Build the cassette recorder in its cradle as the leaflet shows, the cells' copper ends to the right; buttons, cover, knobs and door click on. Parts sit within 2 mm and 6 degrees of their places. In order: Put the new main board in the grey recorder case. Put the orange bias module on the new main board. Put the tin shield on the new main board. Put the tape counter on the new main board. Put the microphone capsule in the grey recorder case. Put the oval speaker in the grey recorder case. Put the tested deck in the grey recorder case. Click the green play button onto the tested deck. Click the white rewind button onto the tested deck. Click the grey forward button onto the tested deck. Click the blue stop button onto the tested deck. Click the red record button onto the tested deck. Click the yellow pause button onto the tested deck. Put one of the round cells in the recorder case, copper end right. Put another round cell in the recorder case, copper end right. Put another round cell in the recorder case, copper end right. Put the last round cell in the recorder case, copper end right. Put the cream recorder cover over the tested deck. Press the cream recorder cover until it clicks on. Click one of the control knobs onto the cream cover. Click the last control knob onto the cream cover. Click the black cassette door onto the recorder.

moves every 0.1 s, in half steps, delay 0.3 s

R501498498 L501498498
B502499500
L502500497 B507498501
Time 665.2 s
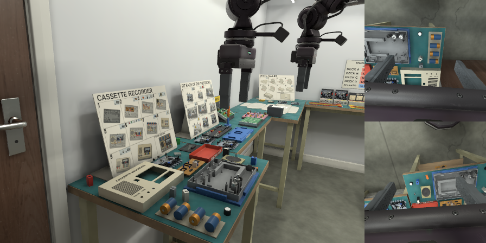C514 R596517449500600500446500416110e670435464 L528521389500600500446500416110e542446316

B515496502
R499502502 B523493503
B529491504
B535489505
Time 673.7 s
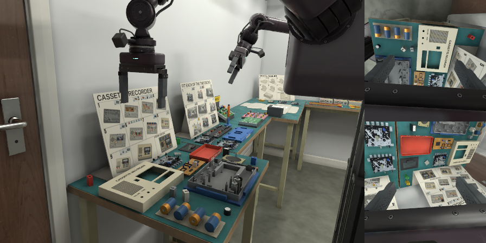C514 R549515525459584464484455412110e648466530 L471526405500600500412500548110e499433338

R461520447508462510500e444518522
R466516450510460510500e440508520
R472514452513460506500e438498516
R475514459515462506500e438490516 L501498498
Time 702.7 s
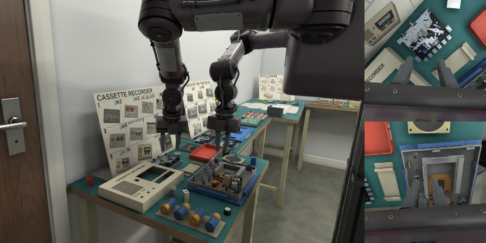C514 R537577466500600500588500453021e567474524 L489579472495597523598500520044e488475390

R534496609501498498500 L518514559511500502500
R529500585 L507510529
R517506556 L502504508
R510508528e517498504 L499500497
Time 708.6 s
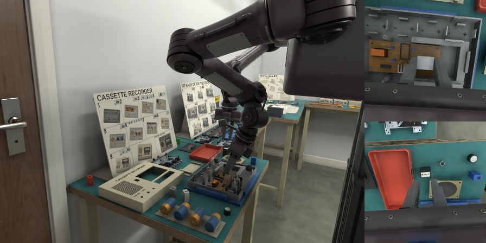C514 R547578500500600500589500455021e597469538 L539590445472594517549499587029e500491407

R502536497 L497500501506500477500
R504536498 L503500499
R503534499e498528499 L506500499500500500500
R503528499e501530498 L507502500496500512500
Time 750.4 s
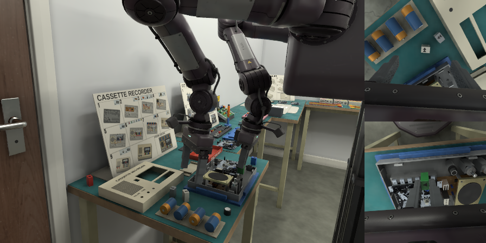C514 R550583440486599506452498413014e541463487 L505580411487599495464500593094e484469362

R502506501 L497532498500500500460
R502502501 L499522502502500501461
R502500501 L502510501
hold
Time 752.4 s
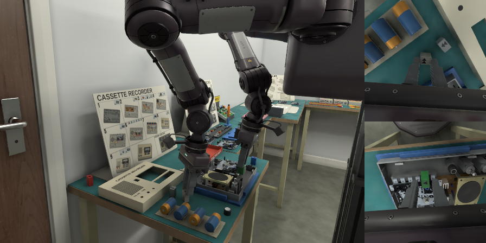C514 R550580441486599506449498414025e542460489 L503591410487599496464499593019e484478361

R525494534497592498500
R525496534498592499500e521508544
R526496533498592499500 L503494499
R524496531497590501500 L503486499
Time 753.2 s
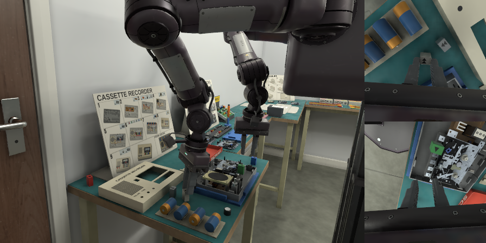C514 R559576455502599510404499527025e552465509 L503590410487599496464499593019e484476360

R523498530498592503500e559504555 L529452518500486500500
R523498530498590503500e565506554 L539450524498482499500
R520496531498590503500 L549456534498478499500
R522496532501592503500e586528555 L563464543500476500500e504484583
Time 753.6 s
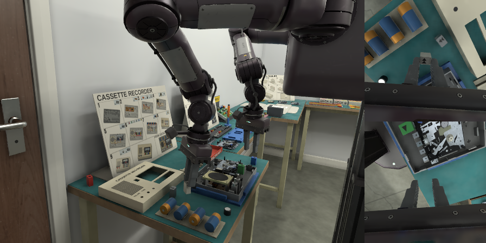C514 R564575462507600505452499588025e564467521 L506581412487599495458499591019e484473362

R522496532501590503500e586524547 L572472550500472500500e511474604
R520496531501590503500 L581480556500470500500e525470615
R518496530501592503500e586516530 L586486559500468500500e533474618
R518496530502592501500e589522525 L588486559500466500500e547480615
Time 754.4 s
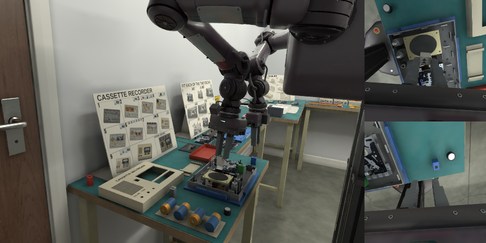C514 R572574477502600497578500563025e601474538 L538570435490599489424500565019e495464405

R517496529503590499500 L537534523501484498500
R517496529503592499500 L516540509
R518500527503582499500 L506538502
R517506521503564499500 L503530499e505530503
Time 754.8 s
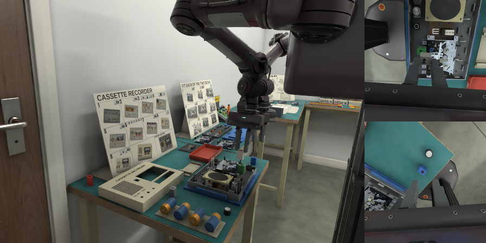C514 R576573483500600498600500507025e616474539 L552572445493599488414500550019e504469417

R511508515503542499500 L501520498e499528497
L499508497e500510500
R500500500500504500500e500498500 Le503504499
R499498497 L499498497
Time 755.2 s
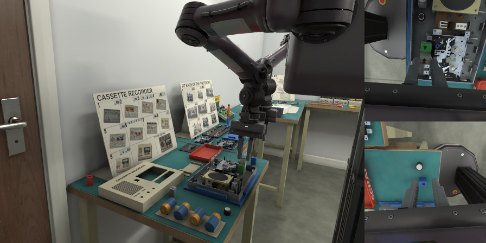C514 R580574489500600500587500451025e626474538 L553580446493599488413500549019e505476418

hold
hold
hold
hold
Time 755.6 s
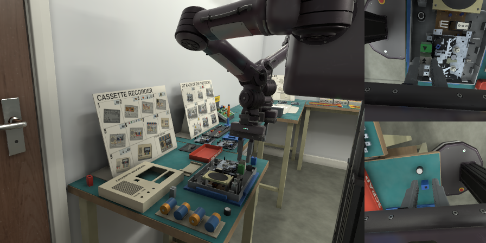C514 R579575489500600500586500449025e626474538 L553581446493599488413500549019e505476418

R499498494 L501498496
hold
hold
L499500497
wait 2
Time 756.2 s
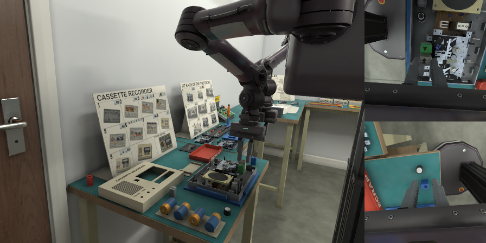C514 R579574489500600500586500449025e625474538 L553580446493599488413500549019e505476418

L502500494
L501502491500498500500
L500502493
L501502496
L499506497
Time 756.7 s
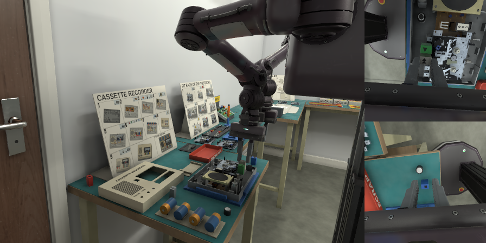C514 R579574489500600500586500449025e625474538 L553581445493599488413500549019e505476417

L501508498
L501506498
L499506497
hold
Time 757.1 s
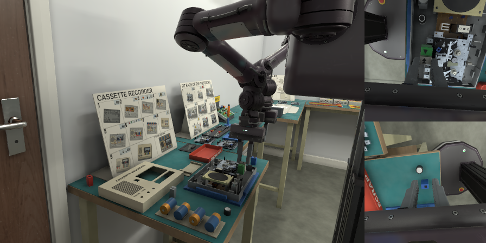C514 R579574489500600500586500449025e625474538 L552582445494599488413500548019e505477417

hold
L499506497
L499508497
L499510497
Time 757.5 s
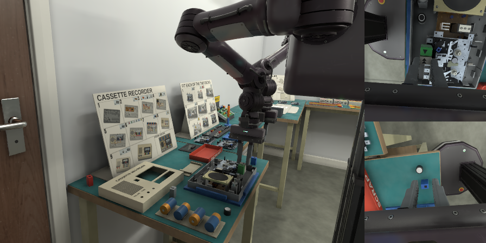C514 R579574489500600500586500449025e625474538 L552583445493599488413500549019e505477417

L499510497500500500500
L499506497
L499500497
hold
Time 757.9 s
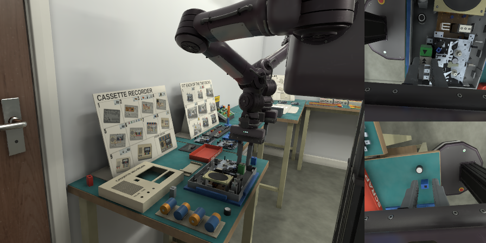C514 R579574489500600500586500449025e625474538 L552583445493599488413500549019e505478417

hold
hold
L499500497500500500514
L499500497500500500511
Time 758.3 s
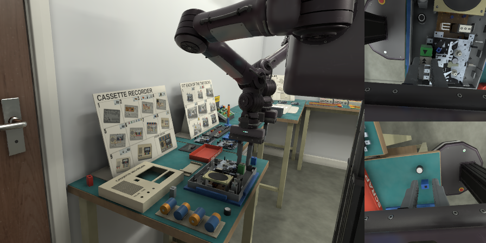C514 R579574489500600500586500449025e625474538 L552583445494599488413501549019e505478417

hold
hold
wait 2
L501496498
L499482497
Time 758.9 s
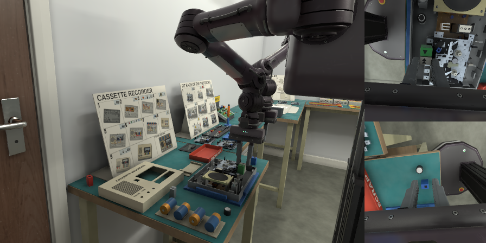C514 R579574489500600500586500449025e625474538 L552583445494599488413501549030e505478417

L491468492500506500500
L461470476500528500500
L429480458500552500500e463448458
L407490445500568500500
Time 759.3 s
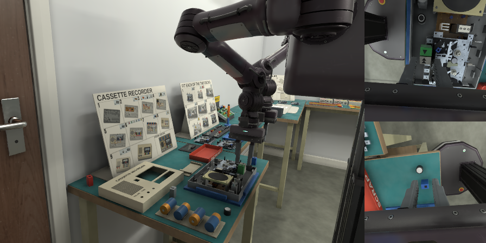C514 R579574489500600500586500449025e625474538 L552581445494599488413500549030e503475416

L398494440502574501500
L397496438500576500500
L398498440500578500500
L400498441500576500500e461470383
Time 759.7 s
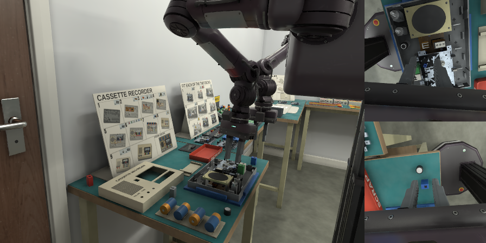C514 R579574489500600500586500449025e625474538 L535577435489599491440500580030e494464403

L402496442500574500500e470478377
L407498445502570501500e481490373
L416498449502566501500e489512368
L440504461499548502500e496526397
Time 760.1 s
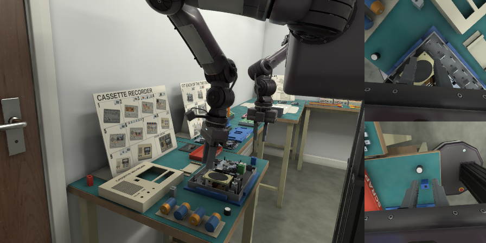C514 R579574489500600500586500449025e626474538 L513576423486599499493500600030e486456379

L461510476499530502500e500528437
L482508490500514500500e501520474
L495502497500504500500e501506488
hold
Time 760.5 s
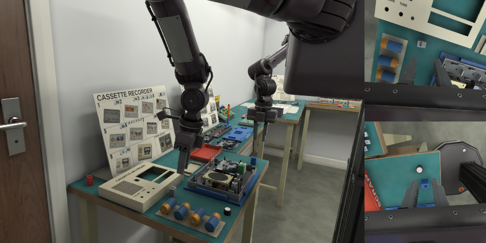C514 R579574489500600500586500449025e626474538 L497577413487599505534500594030e485460356

hold
L499524502500498500504e496532502
L495548504500494500500e494564498
L493554500e497564493
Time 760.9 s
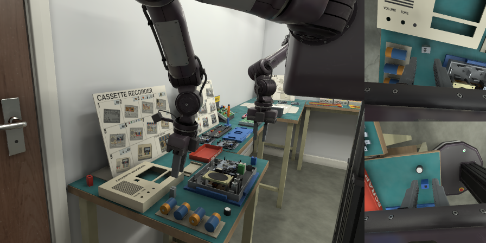C514 R579574489500600500586500449025e626474538 L495578412487599505538500593030e485461355

L494544501e502552494
L497532501e502538494
L498522499e502526497
L498510499
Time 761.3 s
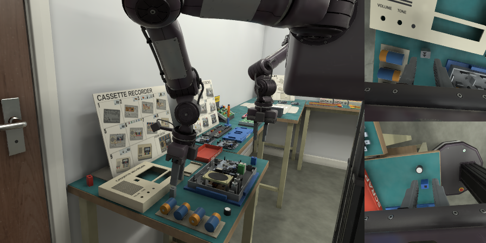C514 R579574489500600500586500449025e626474538 L494587413487599505535500594032e485473354

hold
hold
L503500499500500500466
hold
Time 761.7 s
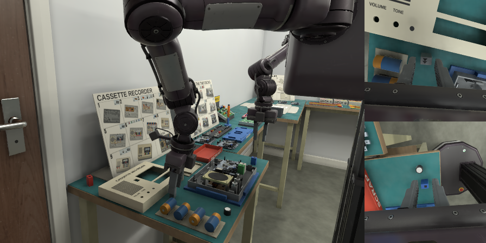C514 R579574489500600500586500449025e626474538 L493591413487599505535500594034e485477353

hold
hold
hold
hold
L501496498
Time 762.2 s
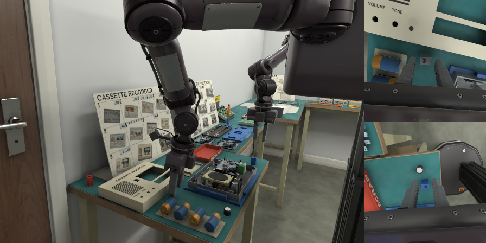C514 R579574489500600500586500449025e626474538 L493592414487599505535500594020e485477353

L501480498
L504460501500496500500
L520440509500482500500
L540428520500466500500
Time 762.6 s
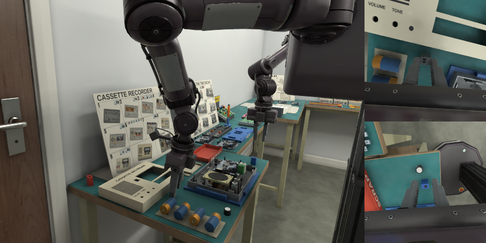C514 R579574489500600500586500449025e626474538 L493591413487599505535500594019e485476353

L565436535499450502500
L588454549499438502500e494500608
L601470558500434500500e501490636
L604480560501432498500e518472651
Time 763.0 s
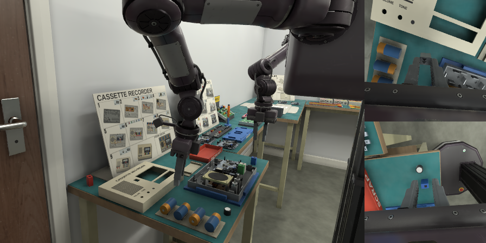C514 R579574489500600500586500449025e626474538 L499578417486599503517499599019e484472358

L606486558498432499500e537466654
L607488557498432499500e550468642
L607490557501434498500e560474621
L605490555503434499500e569478608
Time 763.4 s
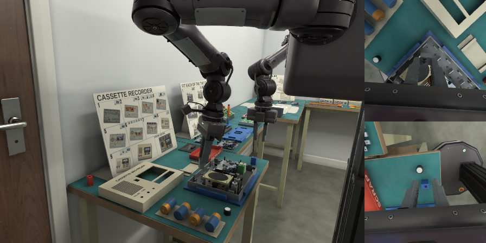C514 R579574489500600500586500449025e626474538 L524571431487599495462500593019e488467390

L602492553500436500500e566492591
L591498548500442500500e559518570
L559520531501462498500e539532542
L526538511501484498500e518534520
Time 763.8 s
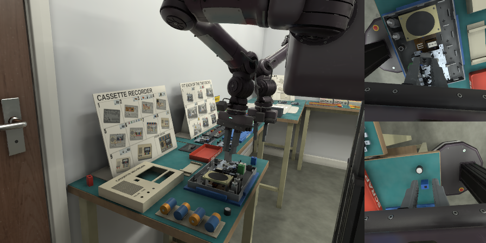C514 R579574489500600500586500449025e625474538 L544569443490599490427500568019e502463414

L506540502e505540506
L501536498
L499526497
L501518498
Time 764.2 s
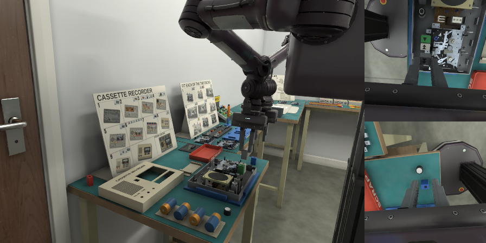C514 R579574489500600500586500449025e625474538 L555575449493599487413500549019e508471420

L501510498
hold
hold
hold
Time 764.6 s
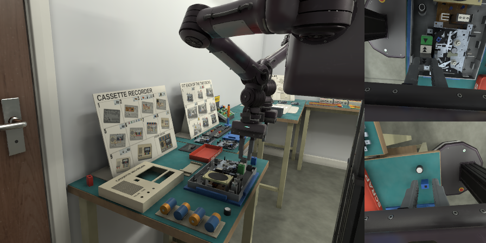C514 R579574489500600500586500449025e625474538 L555580449493599488413500549019e508474421

L500500493502498501500
L501500491502500504500
L502502494
L501502496502500501500
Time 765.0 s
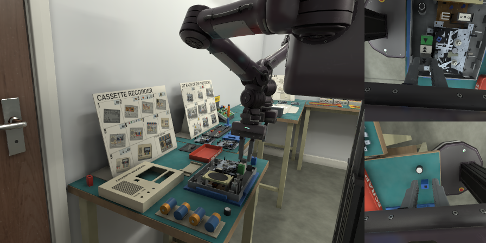C514 R579574489500600500586500449025e625474538 L554581449493599488413500549019e508474421

L499504497
L499506497
L501508498
L501506498
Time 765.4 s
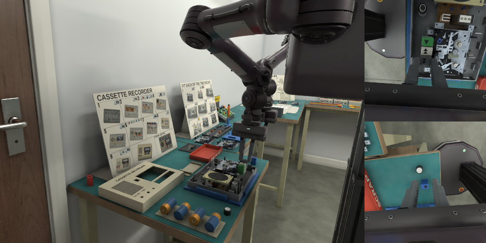C514 R579574489500600500586500449025e625474538 L554581448492599489413498549019e508475421

hold
hold
L499504497
L499508497
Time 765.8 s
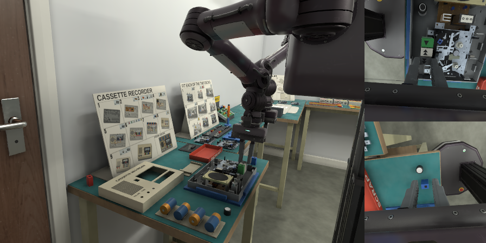C514 R579574489500600500586500449025e625474538 L554583448492599489413498549019e508476421

L499510497
hold
L501504498
L501500498
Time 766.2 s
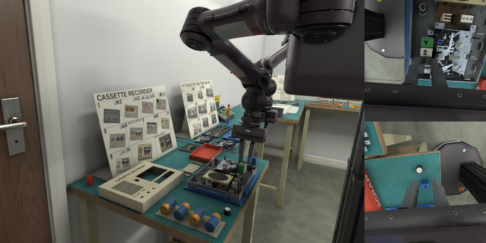C514 R579574489500600500586500449025e625474538 L554583448491599489413498549019e509476421

hold
hold
hold
R501498496500500500509 L501500498500500500514
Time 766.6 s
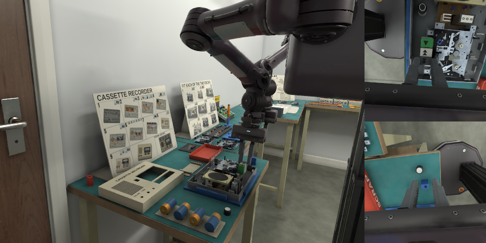C514 R579574489500600500586500449025e625474538 L554583448492599489413498549019e508476421

L501500498500500500511
hold
R501500498
hold
R501498498
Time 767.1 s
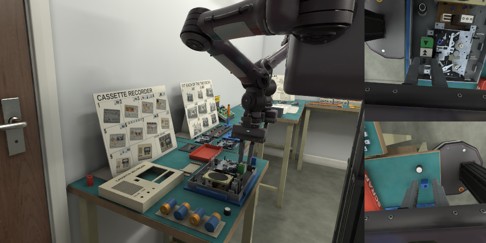C514 R579574489500600500586500449026e625474538 L554583448492599489413498549026e509476421

L498488496
L496472495
L475470487503492499500
L437480471507478497500
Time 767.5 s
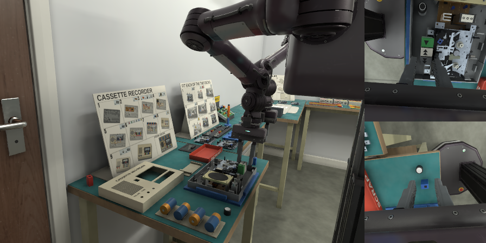C514 R579574489500600500586500449034e625474538 L554582448492599489413498549030e508475421

R494500488 L406492460508468496500
R480502472 L394500453509464494500e427482394
R473510465 L388504452511462495500e437482386
R475518466 L386506453511462498500
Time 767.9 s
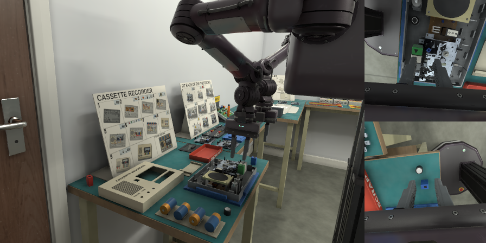C514 R579575488500600499586500449034e623474538 L542578443495599491407498536030e497472408

R484518474 L388506454511462498500
R495508487 L388504454510462500500
L389504453510462500500
L388504454512462501500e494510389
